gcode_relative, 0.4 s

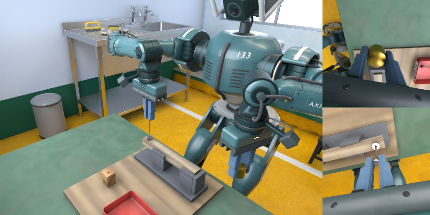R 417 -77 193, 0 0 -100, -2 -100 0, 10. L 418 249 182, 0 0 -100, 96 -28 0, 29. Base. Camera 851 422 563, -62 -64 -46, -72 69 2

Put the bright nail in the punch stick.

T1 G91 G1 X0.2 Y0.2 Z-7.9 A0.0 B0.0 C0.0 S0.0
T2 G91 G1 X0.0 Y0.0 Z0.0 A0.0 B0.0 C0.0 S0.1
